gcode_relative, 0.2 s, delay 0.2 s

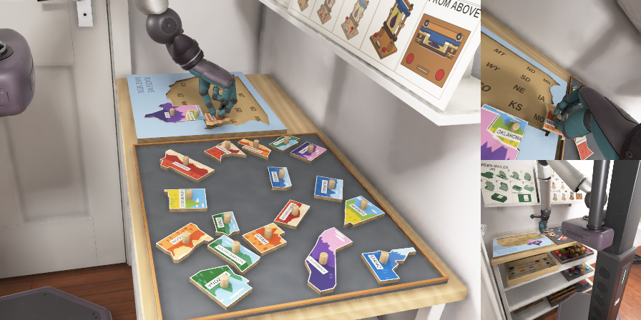R 548 77 60, 5 -2 -100, 97 -26 5, 4, tips 15 37 124, 23 56 125, 6 55 125, -10 42 56, -22 42 51. Base. Camera 165 -879 511, 37 79 -49, 92 -39 6

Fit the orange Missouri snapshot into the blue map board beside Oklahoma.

G91 G1 X1.4 Y4.6 Z-5.1 A0.0 B0.0 C0.0 S0.0
M100 (thumb) -1.5 -0.6 -0.1
M100 (ring) 0.4 1.1 -1.2
